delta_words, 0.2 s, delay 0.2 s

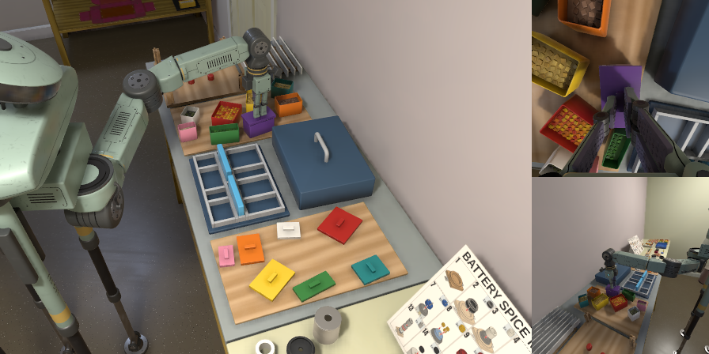R -31 986 1310, 0 100 0, 47 -1 -88, 10. Base. Camera 1082, 0 70 71, 100 1 0

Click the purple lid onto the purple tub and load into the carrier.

R down 17 tipaway 0 close 10
